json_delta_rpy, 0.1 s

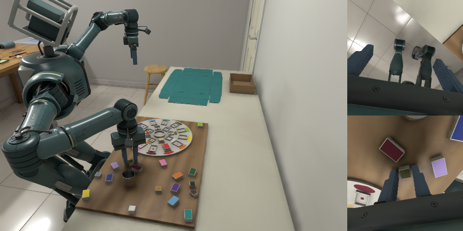R 308 -400 32, 0 0 -100, -98 -20 0, 26. L 391 144 251, 0 0 -100, 0 -100 0, 110. Base. Camera 290 -1117 607, 21 85 -48, 97 -24 1

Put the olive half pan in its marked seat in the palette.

{"right": {"grip": 0.13}}
